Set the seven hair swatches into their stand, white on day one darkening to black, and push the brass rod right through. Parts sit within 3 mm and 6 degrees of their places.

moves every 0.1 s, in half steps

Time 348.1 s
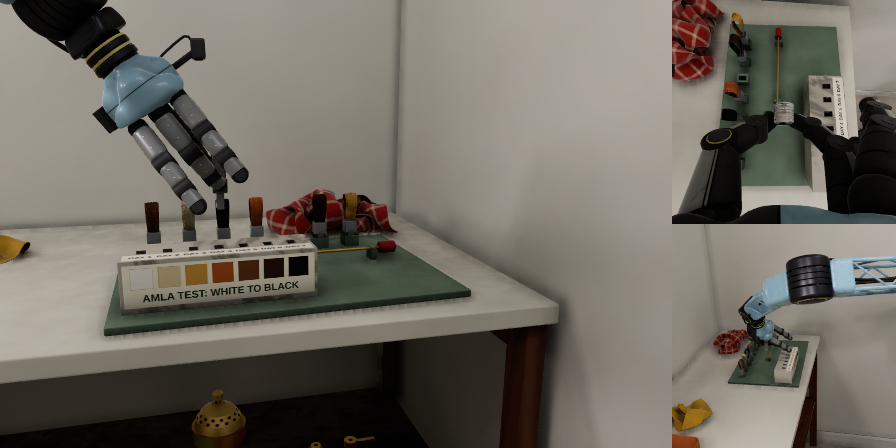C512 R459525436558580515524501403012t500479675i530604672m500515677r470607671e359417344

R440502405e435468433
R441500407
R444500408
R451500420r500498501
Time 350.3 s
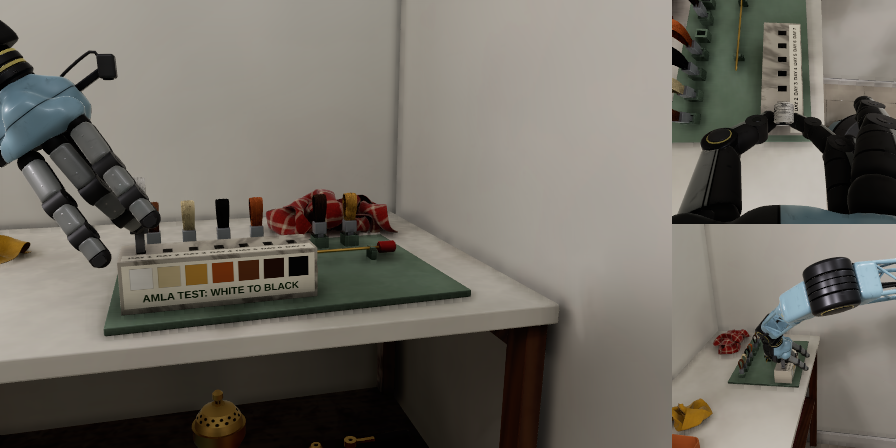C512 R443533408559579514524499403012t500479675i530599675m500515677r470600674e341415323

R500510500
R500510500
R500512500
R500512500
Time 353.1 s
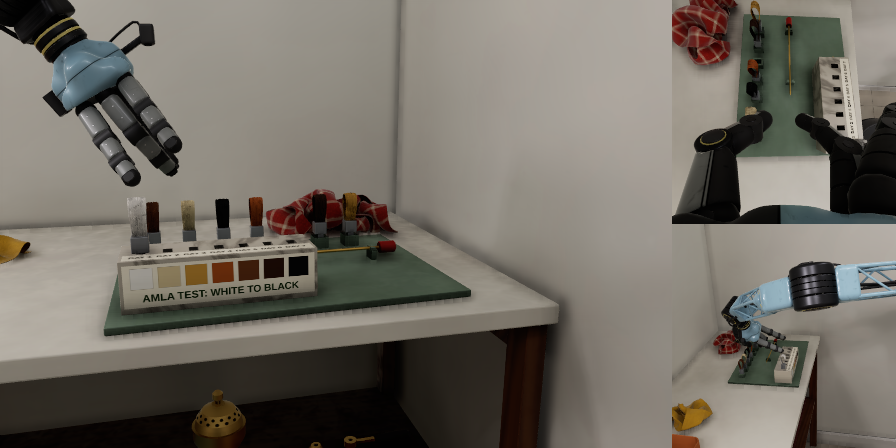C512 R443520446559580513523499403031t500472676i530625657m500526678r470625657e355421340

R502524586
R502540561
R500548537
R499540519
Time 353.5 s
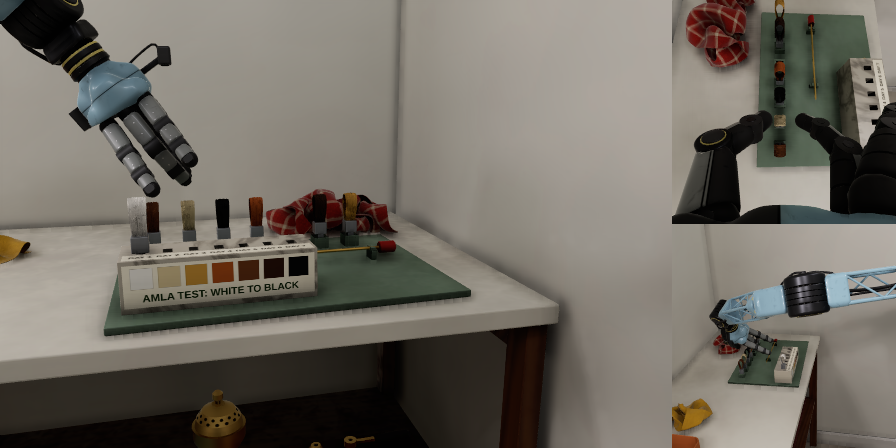C512 R444527459558580513523500403031t500472676i530625657m500526678r470625657e365430348

R499524507
R500510500
hold
hold
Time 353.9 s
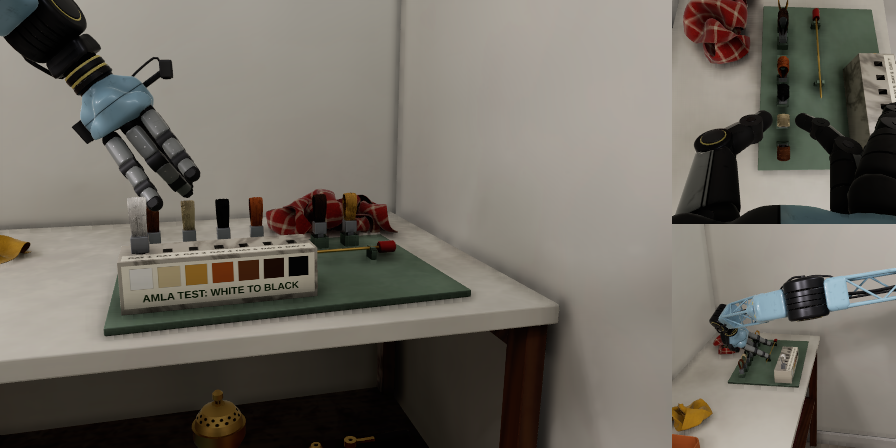C512 R444530460558580514523500403031t500472676i530625657m500526678r470625657e365432349

R500514500
R500532500
R501554497
R501562497500498500500e512532505
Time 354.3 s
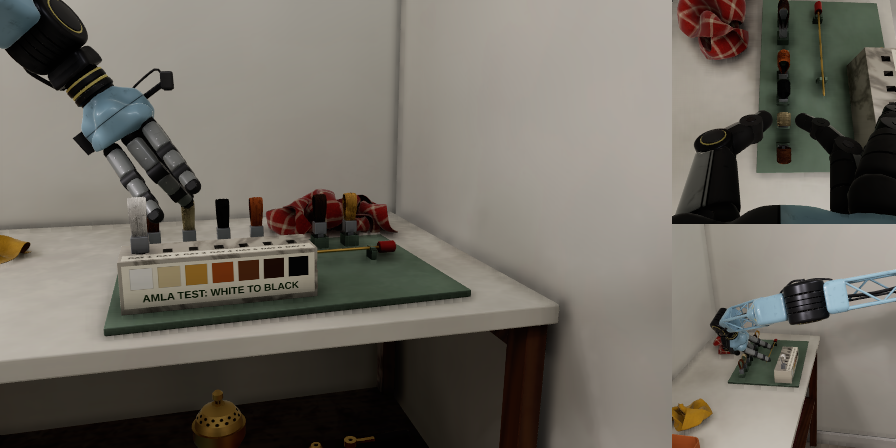C512 R444536460558580514523500403031t500472676i530625657m500526678r470625657e366436349

R501564497
R500552500t500501500m500498500
R502538499t500504500m500495500
R498518501
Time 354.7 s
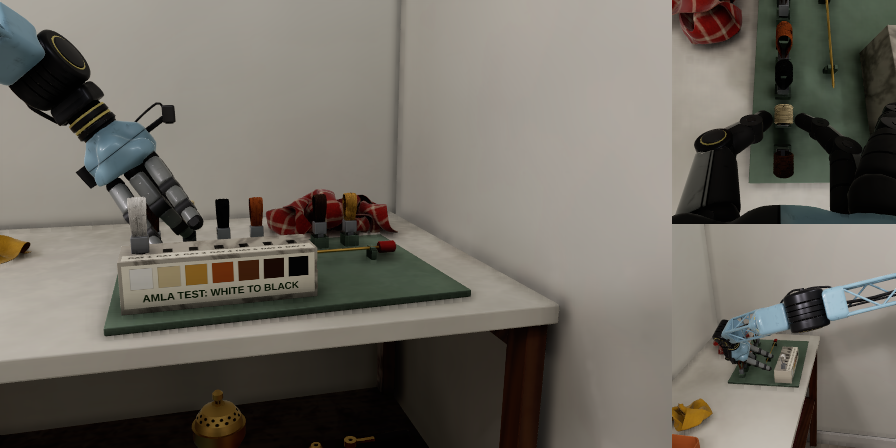C512 R444547460558580515524500403028t500473676i530625657m500524678r470625657e369443350

R500506500t500504500m500495500
R500502500t500504500m500495500
Rt500504500m500495500
Rt500504500m500495500
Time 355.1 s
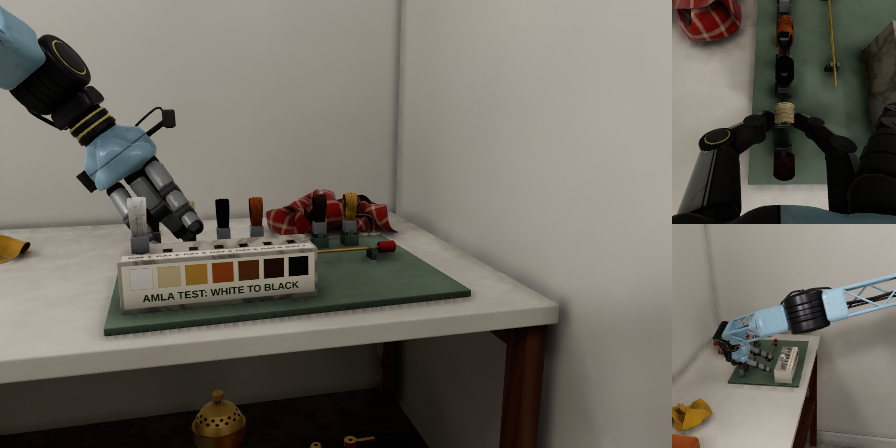C512 R444548460558580515524500403018t500477675i530625657m500518678r470625657e369443350

Rt500504500m500495500
R500490500t500501500m500497499
R500468500t500505498i500497502m500489496r500498502
R500438500t500510496i500493506m500482492r500494505
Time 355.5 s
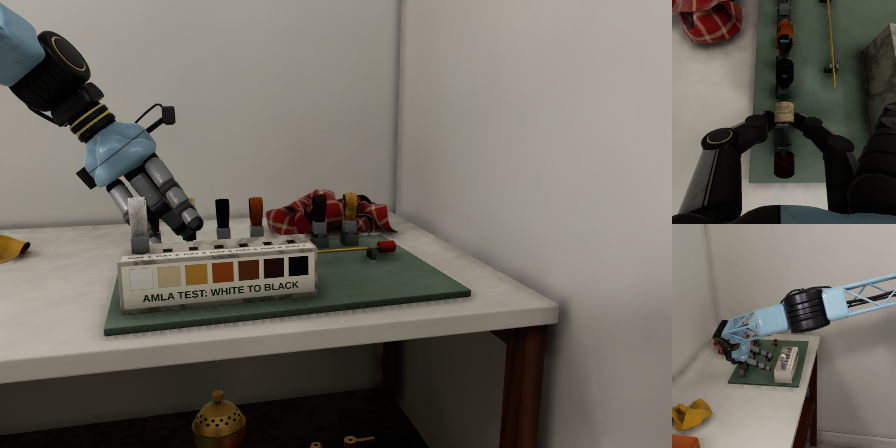C512 R444545460558580515524500403015t500479676i530624658m500517678r470624657e368442350

R502410499t500513495i500492507m500480491r500491508
R501392493t500514495i500492506m500480491r500491507
R502388478t500513495i500492506r500492506
R505402456i500492506r500492506
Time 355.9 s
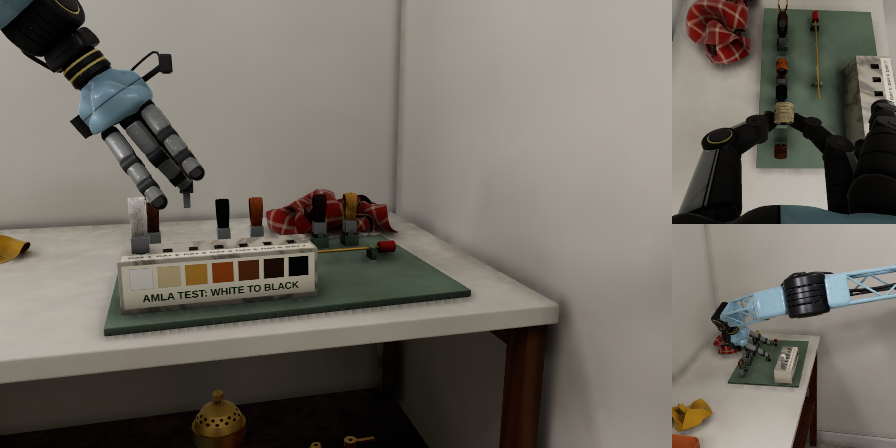C512 R444526458558580515525501403012t500480675i530614666m500515678r470614665e363427347

R509430431i500492505r500492505
R513460413i500492505r500492505e453438453
R512482402e459444454
R512494399i500494503r500494503e460454453
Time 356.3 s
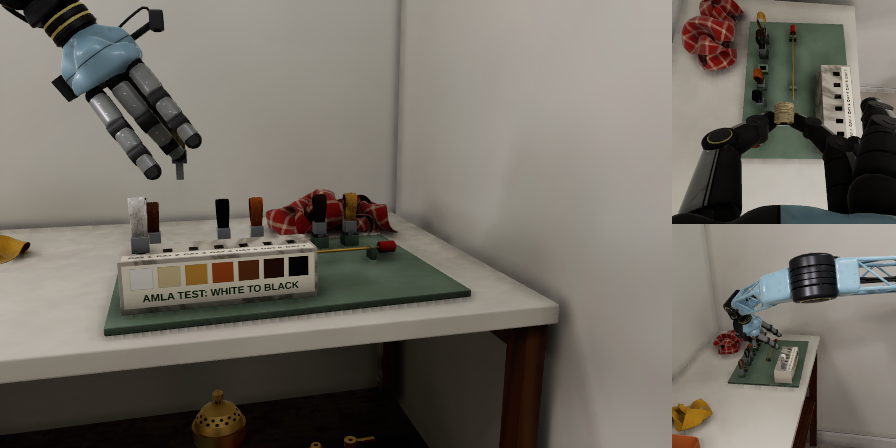C512 R446516442558580516525501403012t500480675i530606671m500515678r470606671e354413338

R512500399i500494503r500494503
R513502401
R513502404i500494503r500495503
R511508414i500495502r500495502
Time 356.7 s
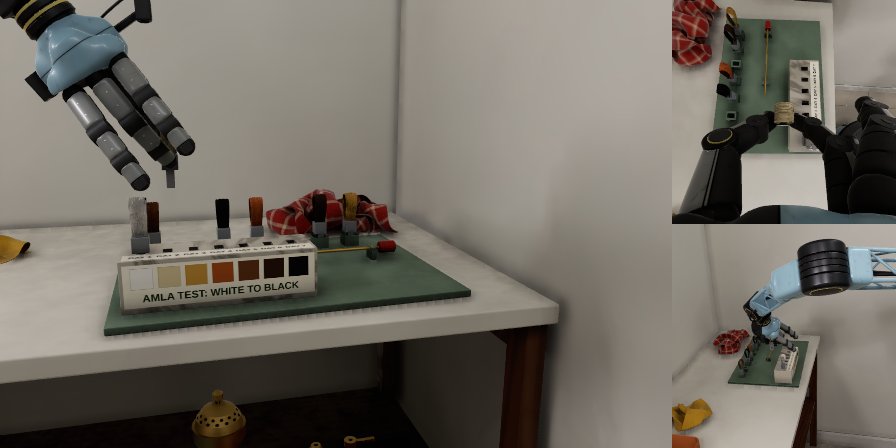C512 R449516422558580516525501403012t500480675i530600674m500515678r470600674e347405329

R509522431497502499500
R508540452i500497501
R504556475r500498501
R502556487
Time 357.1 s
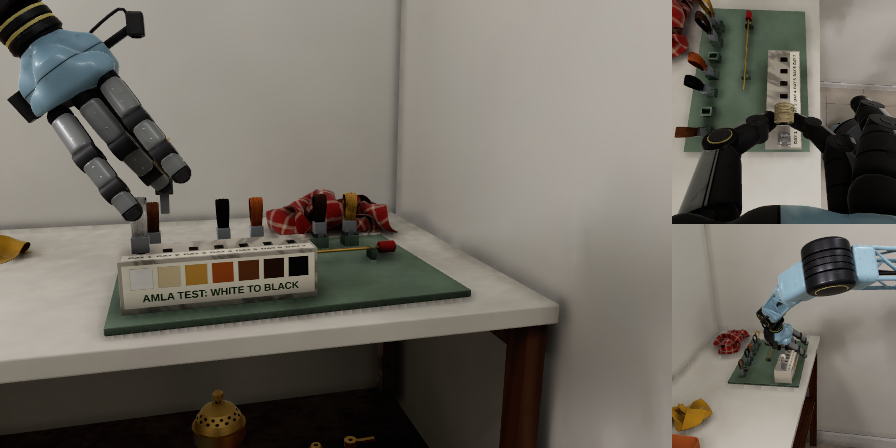C512 R450523411558580515524500403012t500480675i530595676m500515678r470596676e345405327

R501542497
R500522500
R500508500
hold
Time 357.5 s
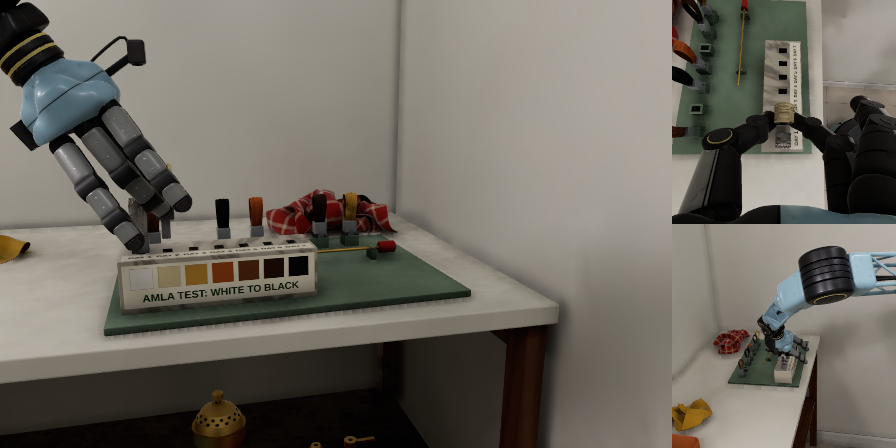C512 R450529411558580514524500403012t500480675i530595676m500515678r470594677e345409328

hold
hold
R502502499
R502506499
R502510499499502498500
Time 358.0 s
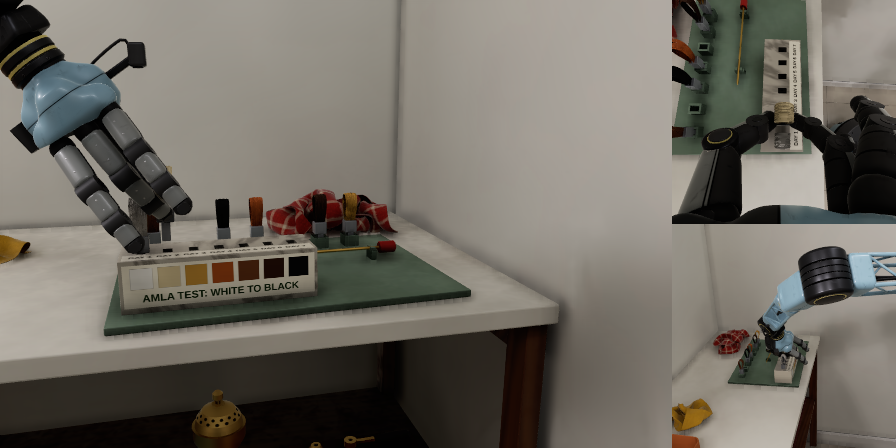C512 R450529410558580514524500403012t500480675i530595676m500515678r470594677e345410328

R500510500
R500512500
R500510500
R500512500
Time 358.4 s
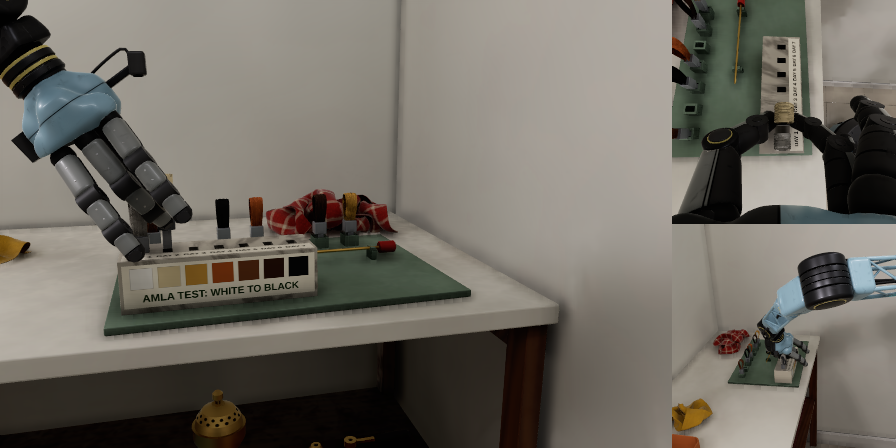C512 R450532410559580513523499403012t500480675i530595676m500515678r470594677e345413328

R500510500
R500512500
R502512499
R500512500
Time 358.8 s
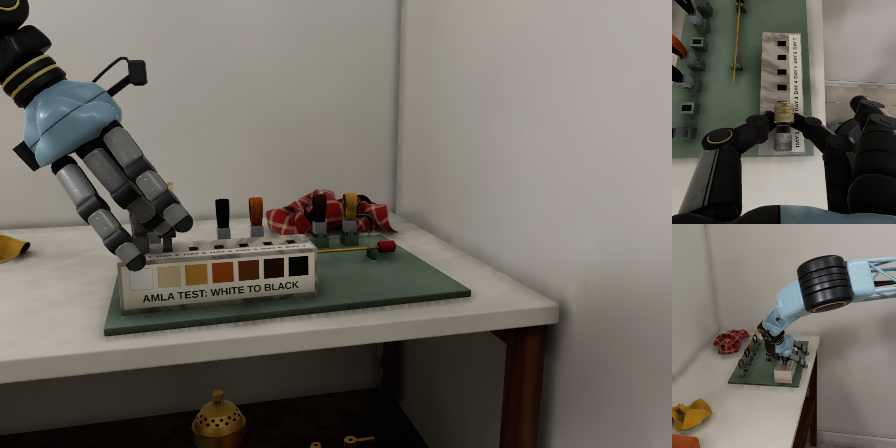C512 R450534410559580513523499403012t500480675i530595676m500515678r470594677e345415328

R500510500
R500510500
R500512500
R500512500t500507498m500489496
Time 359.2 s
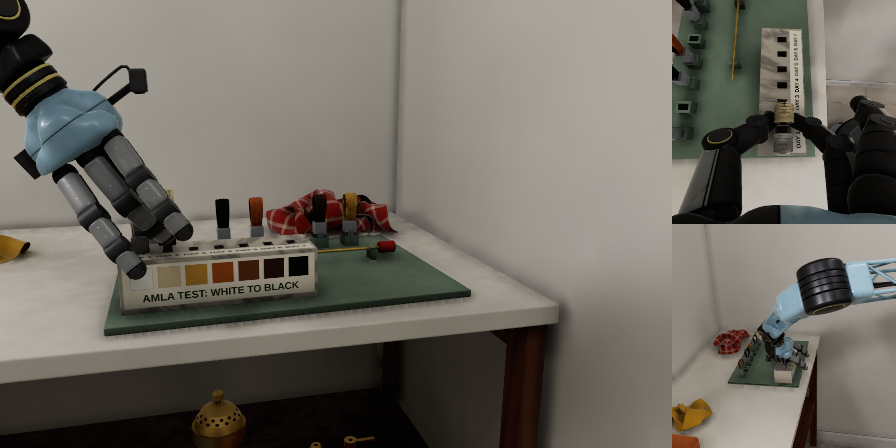C512 R450536410559580513523499403012t500480675i530595676m500515678r470594677e345416329

R500512500t500501500m500499500
R500508500t500499500m500501500
hold
Rt500499499m500500499
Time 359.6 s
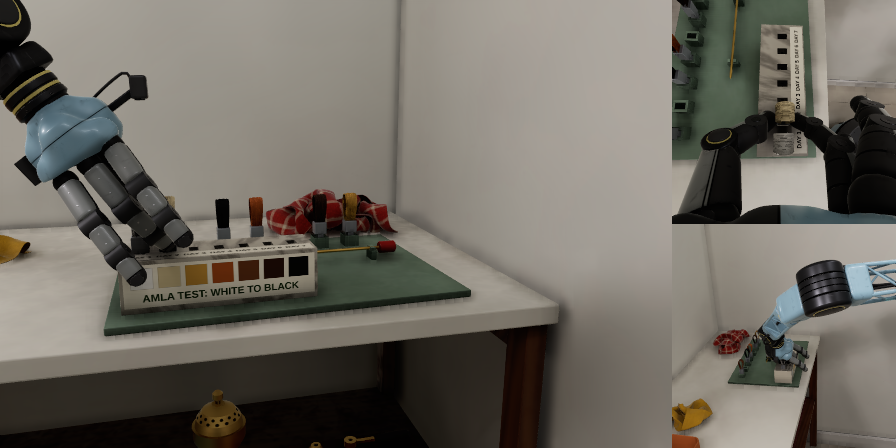C512 R450538410559580513523499403016t500478676i530595676m500518678r470594677e345417329

R500500500t500499500m500500499
Rt500495500m500504500
Rt500491500i500514493m500509500r500515492
Rt500492500i500520489r500517491
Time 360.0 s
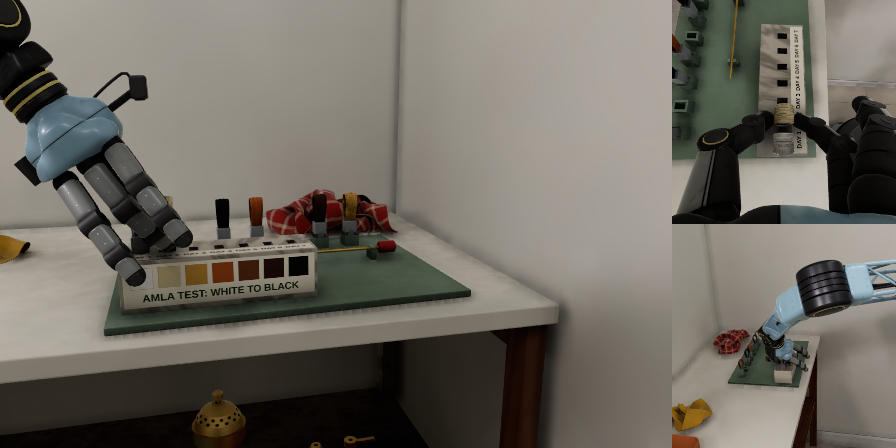C512 R450538410559580513523499403026t500473676i530601673m500523678r470600674e345417329

Rt500496500i500522486m500505500r500517490
R500484500t500500501i500516489r500516489
R500464500t500502500i500511491r500514489e500464496
R500436500i500507494r500511491e501448493
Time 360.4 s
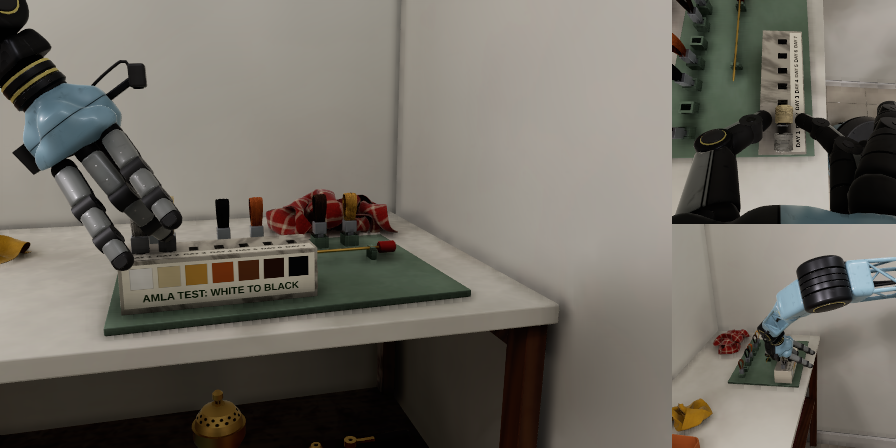C512 R450533411559580514523499403031t500471676i530621660m500526678r470620661e345415329

R502418499t500501500
R509426509i500503498r500503497
R521452525
R541480548
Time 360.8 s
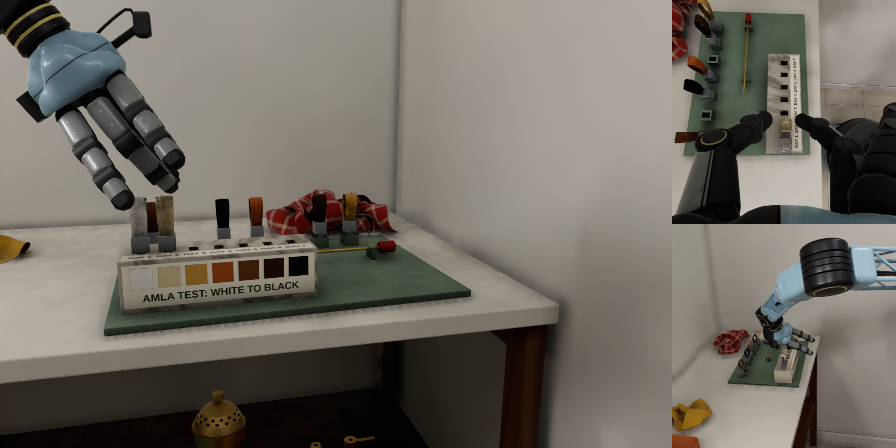C512 R453521414559580514523499403030t500472676i530625657m500526678r470624657e346405328

R560494570
R570498585
R574500592
R574500592
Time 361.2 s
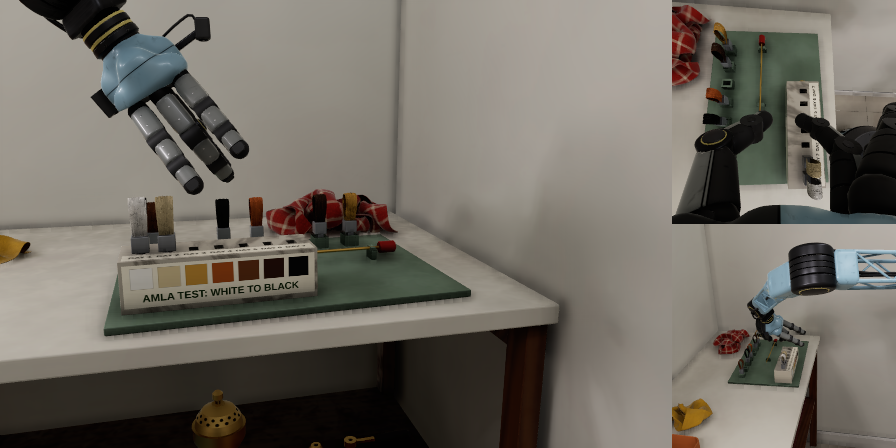C512 R467520430559580513523499403030t500472676i530625657m500526678r470624657e357410341

R576500591503498501500
R576500591
R577500592e585524562
R575500593e590524559
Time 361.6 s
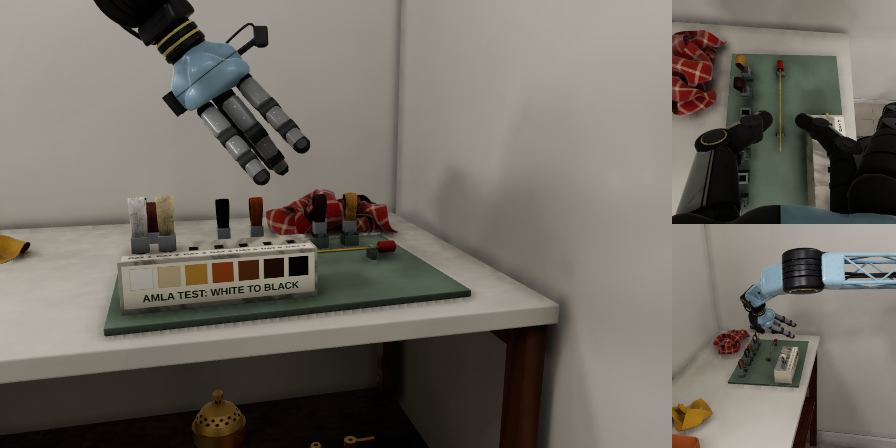C512 R482520449559580513523499403030t500472676i530625657m500526678r470624657e374416355

R575500593
R576500591
R574500592
R569506583
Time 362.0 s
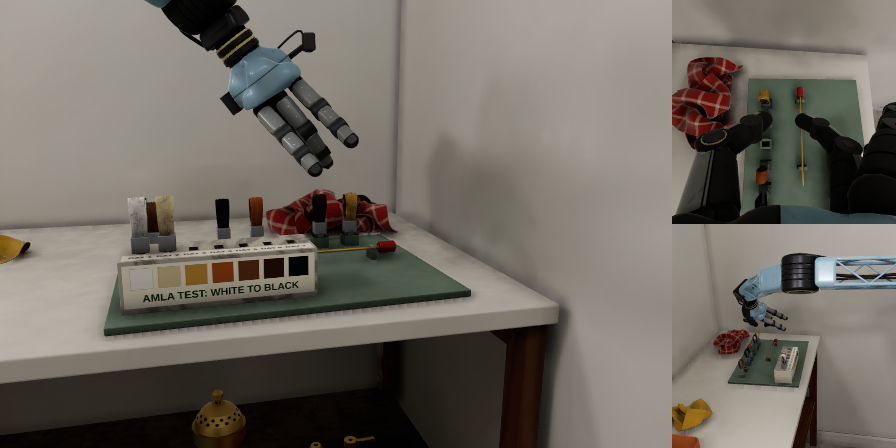C512 R497520467559580513523499403030t500472676i530625657m500526678r470624657e394424366

R562514573
R546530557
R530548541
R514546522
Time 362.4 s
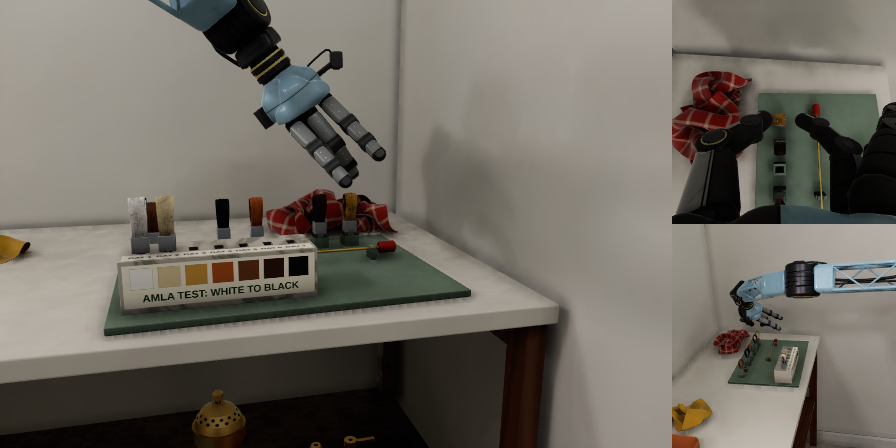C512 R506527478559580513523499403030t500472676i530625657m500526678r470624657e411434371

R505532509
R500514500
R500506500502498499500
hold
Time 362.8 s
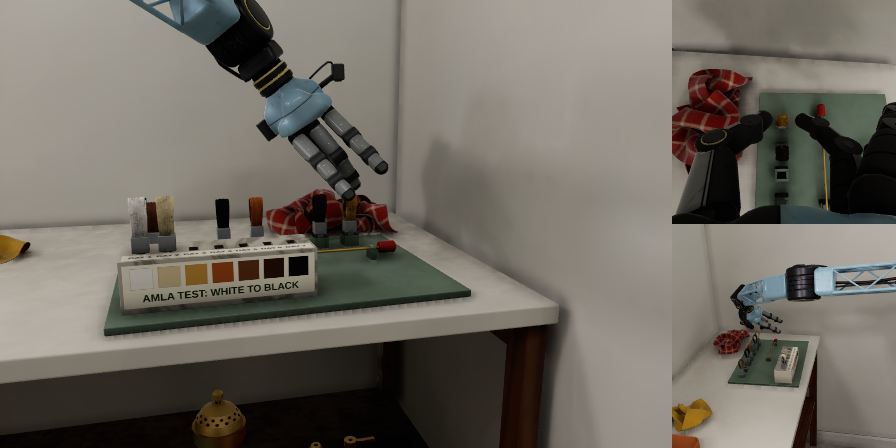C512 R507530478559580515524500403030t500472676i530625657m500526678r470624657e413437372

hold
R499498498
R499504498
R500516500
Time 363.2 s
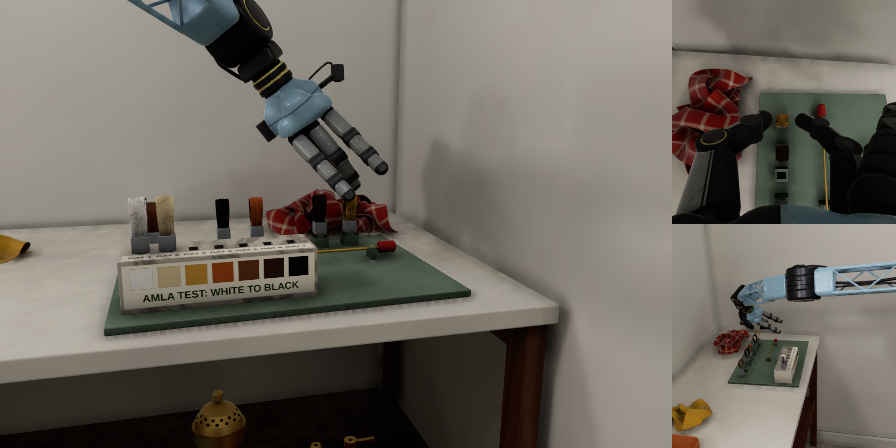C512 R506531478559580515524500403030t500472676i530625657m500526678r470624657e413437371

R500534500
R500554500
R500566500
R500562500
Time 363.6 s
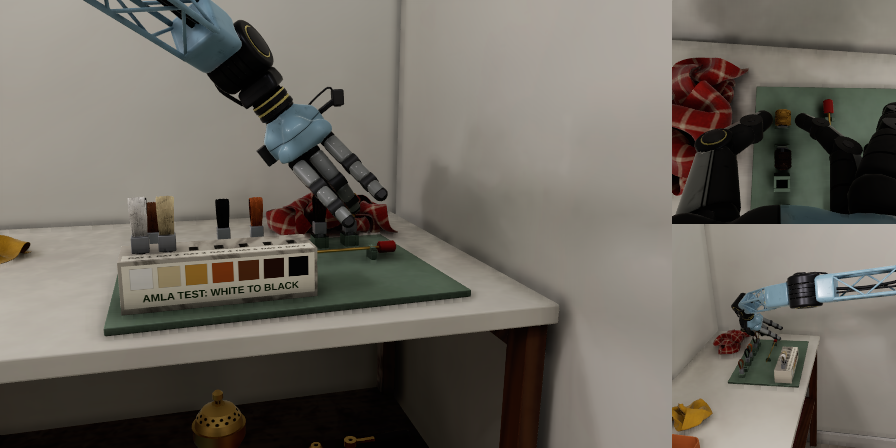C512 R507542478559579514524500403030t500472676i530625657m500526678r470624657e416445371

R497550499t500502500m500498500
R497530499t500505500m500495500
R500516500
R501506502t500505500m500495500
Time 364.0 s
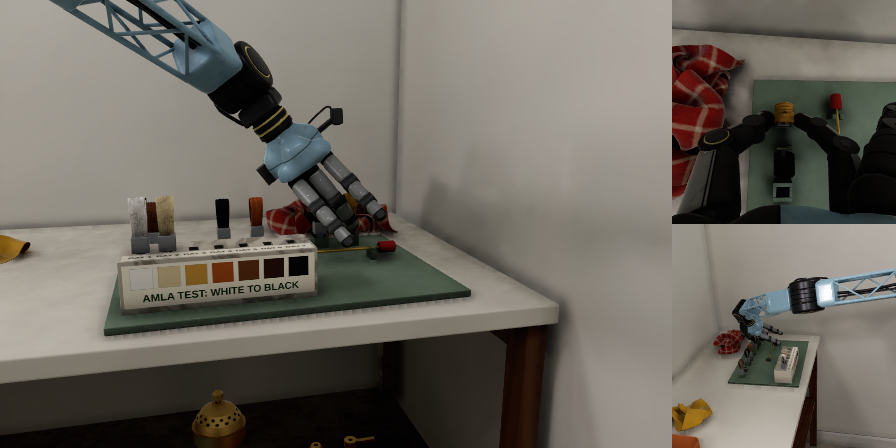C512 R506548478559579515524500403023t500476676i530625657m500522678r470624657e418450371

Rt500505500m500495500
Rt500505500m500495500
Rt500505500m500495500
Rt500501500m500498500
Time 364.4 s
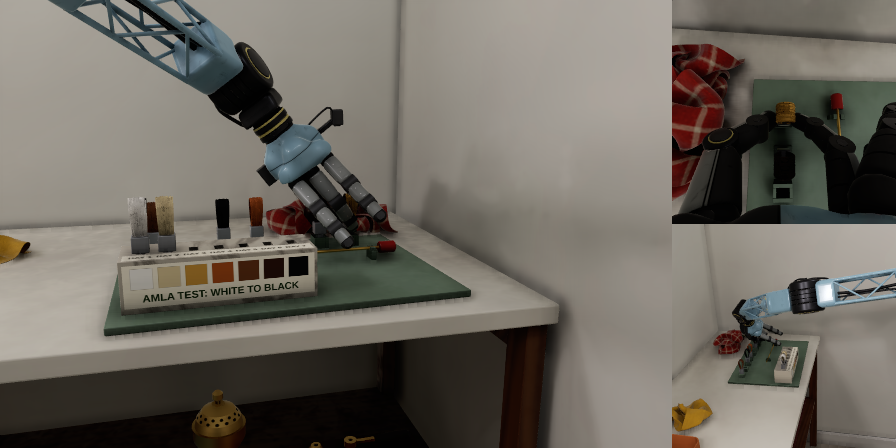C512 R506548478559579515524500403015t500480676i530625657m500518679r470624657e419450371

R499484498t500505498i500498502m500491496r500498502
R499462498t500510496i500494505m500483493r500495504
R498428497t500513495i500492506m500479491r500493506e471440502
R492404490t500512495i500492506m500481492r500492506e463416504
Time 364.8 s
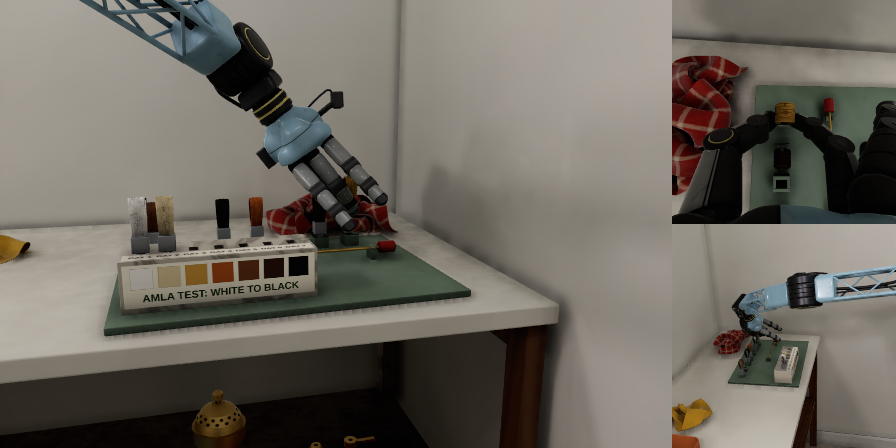C512 R506538478559579515524500403012t500481676i530618663m500516678r470619661e415445371

R478406473t500513495i500492506m500480492r500492506e437416494
R463426450i500492505r500492506
R448458431i500492505r500492505
R439480419i500492505r500492505
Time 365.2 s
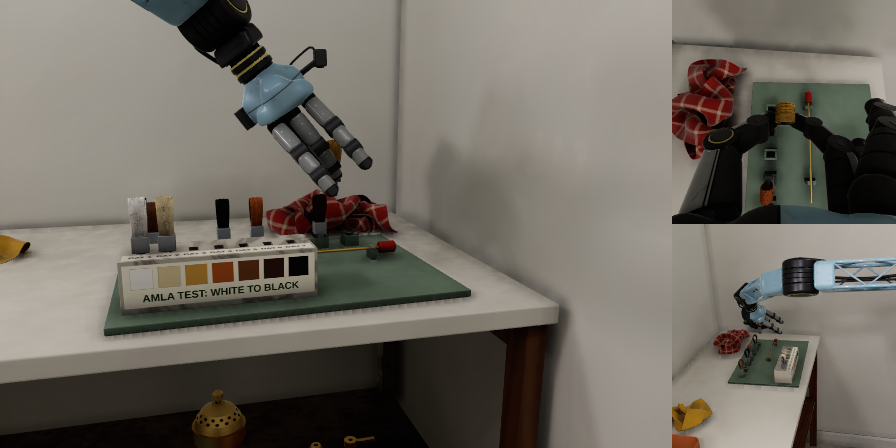C512 R498525467558580516525501403012t500481676i530609669m500516678r470610668e400428368

R437496412i500492505r500492505
R436502410i500492505r500492504
R435500413i500492504r500492504
R435500413i500493504r500493504
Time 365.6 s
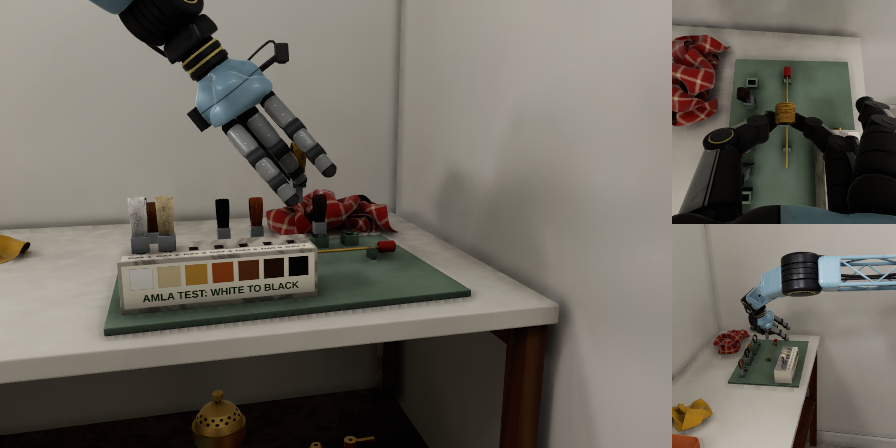C512 R485525450559579516525501403012t500481676i530600674m500516678r470600673e380420359

R435500413e427460451
R434500411498502501500i500496502r500496503e430460448
R435500413
R435500413
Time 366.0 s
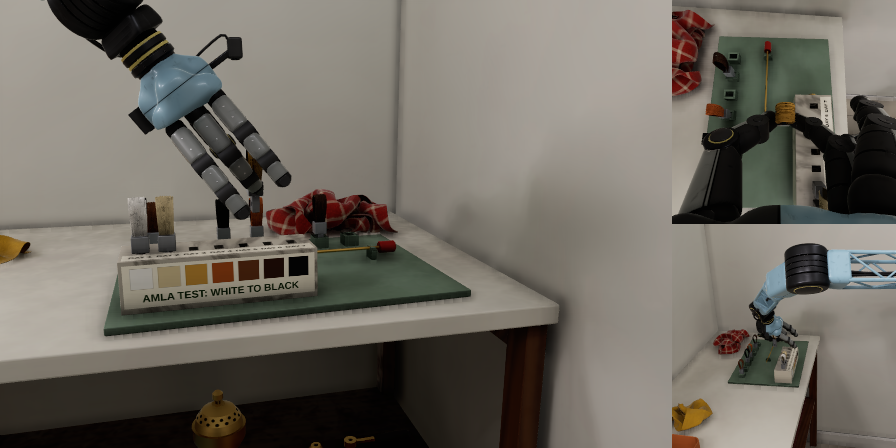C512 R472525432558580515525501403012t500481676i530595676m500516678r470596676e365412348

R437500416
R441500419
R448502428
R460502445
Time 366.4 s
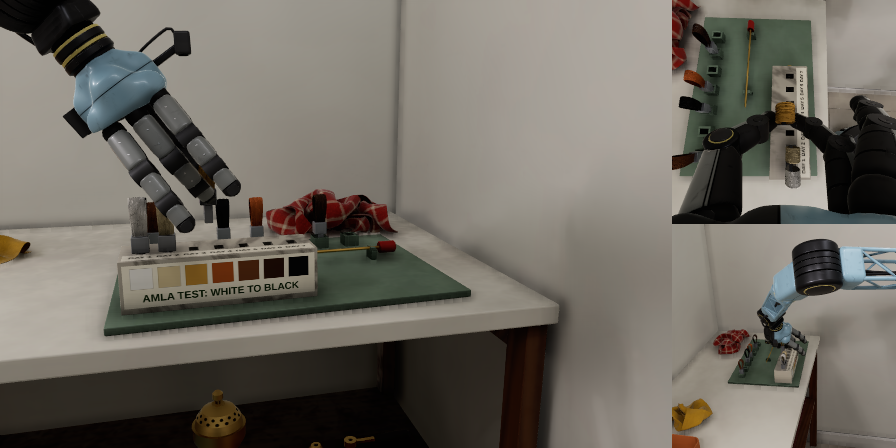C512 R460525416558580515525501403012t500481676i530595676m500516678r470596676e353407336

R473506464
R488514482
R496516493
R499514498
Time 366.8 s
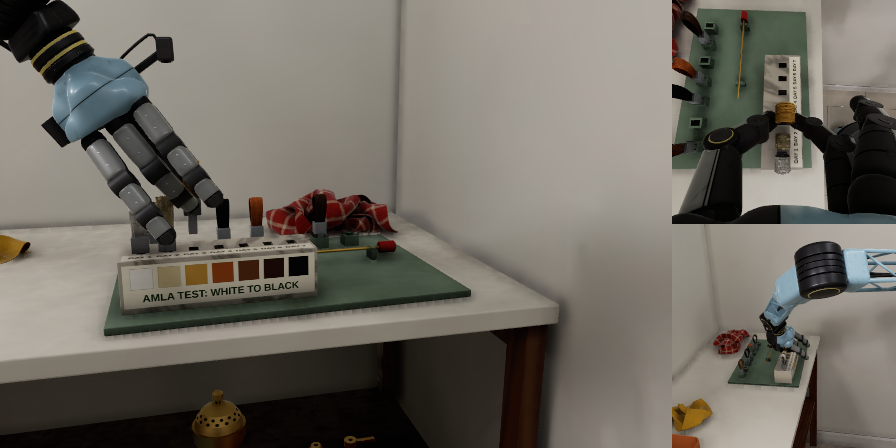C512 R457528413559580515524500403012t500481676i530595676m500516678r470596676e350408333

R500508500
R500504500
hold
hold
R500502500
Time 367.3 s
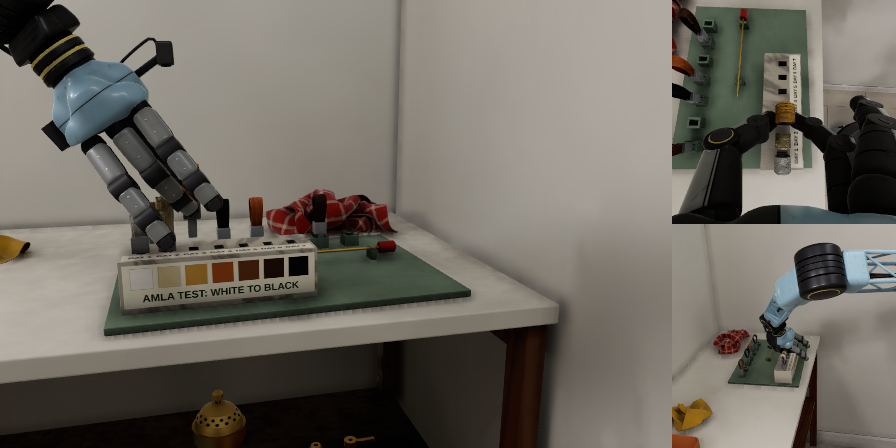C512 R457529413559580515524500403012t500481676i530595676m500516678r470596676e350409333

R500506500499500498500
R501508502
R498510501
R500510500
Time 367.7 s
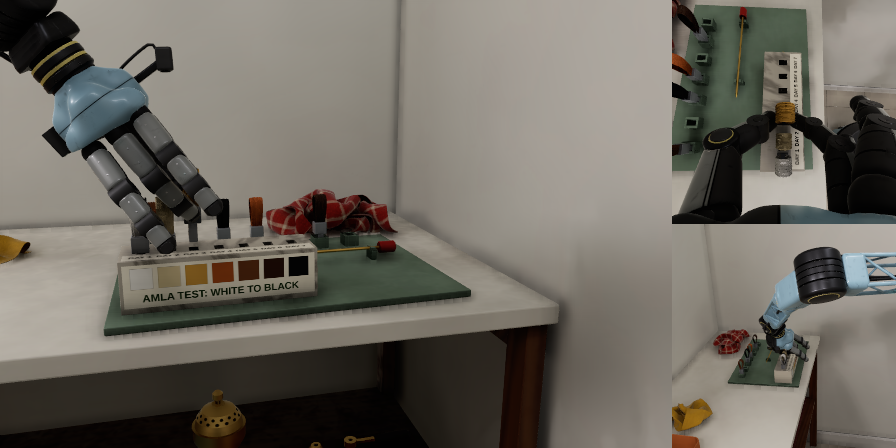C512 R457530413559579514524499403012t500481676i530595676m500516678r470596676e349411333

R500512500
R500512500
R500512500
R502512499
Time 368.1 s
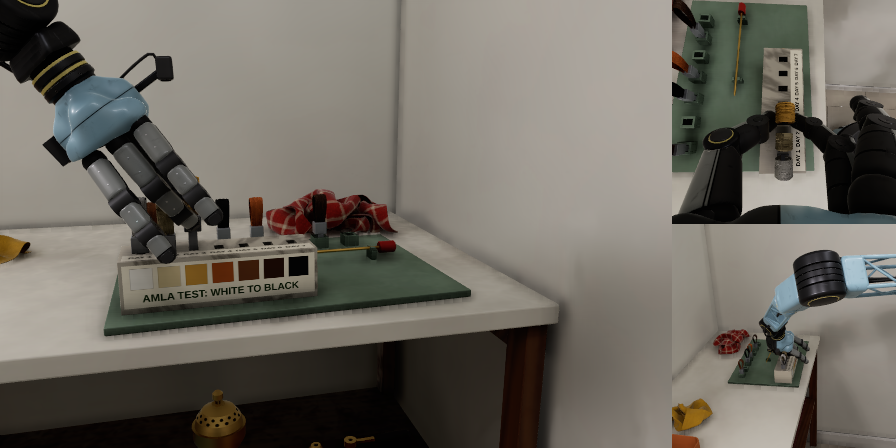C512 R457533413559579514524499403012t500481676i530595676m500516678r470596676e349413333

R500512500
R500512500
R500510500
R500510500
